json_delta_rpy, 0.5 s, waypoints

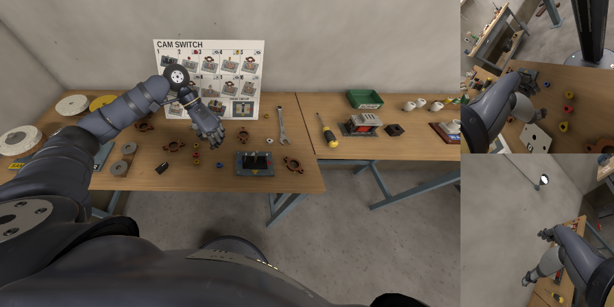R 358 -444 1327, 90 43 -4, 43 -90 0, 96, tips 15 -12 123, 21 106 124, 4 106 125, -13 107 122, -28 104 102. L 447 183 935, 0 0 -100, 44 90 0, 40, tips 15 -19 124, 21 -74 125, 4 -74 125, -13 -75 122, -28 -77 110. Head 14 56. Camera 119 17 1394, 54 13 -83, 24 -97 0

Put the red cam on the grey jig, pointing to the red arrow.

{"right": {"position": {"x": -0.3, "y": -0.2, "z": 0.0}}, "left": {"position": {"x": -18.8, "y": 38.9, "z": -5.1}, "rotation": {"roll": -0.3, "pitch": 0.1, "yaw": 39.9}, "grip": 0.41, "thumb": {"thumb_x": 0.2, "thumb_y": 0.2, "thumb_z": 0.0}, "index": {"index_x": 0.0, "index_y": -0.1, "index_z": 0.0}, "middle": {"middle_x": 0.0, "middle_y": -0.1, "middle_z": 0.0}, "ring": {"ring_x": 0.0, "ring_y": -0.1, "ring_z": 0.0}, "little": {"little_x": 0.0, "little_y": -0.2, "little_z": 0.0}}, "head": {"pan": -0.1, "tilt": 0.0}}
